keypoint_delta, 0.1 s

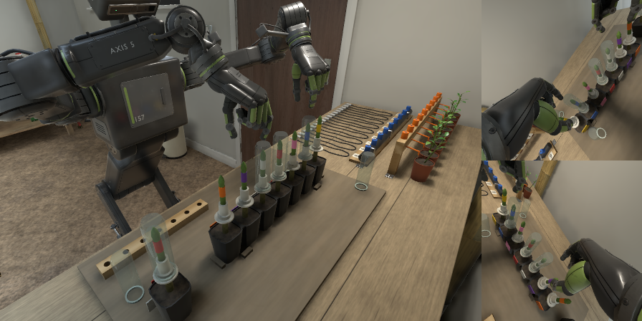R 9 235 503, 1 100 0, 98 -1 -22, 30, tips 15 16 124, 15 78 125, 6 43 73, -10 41 62, -21 39 58. L 166 234 704, 1 100 0, -39 1 92, 31, tips 15 -15 125, 15 -78 126, 6 -44 73, -10 -41 62, -21 -39 57. Base. Camera 520, -2 51 86, 100 3 0

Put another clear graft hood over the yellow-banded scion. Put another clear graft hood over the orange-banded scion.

R455511474494501501503501499t500499500i500500500m500500500r500500502l500500501 L492519528497499497499500508t500499500i500500500m500500501r500500502l500500502
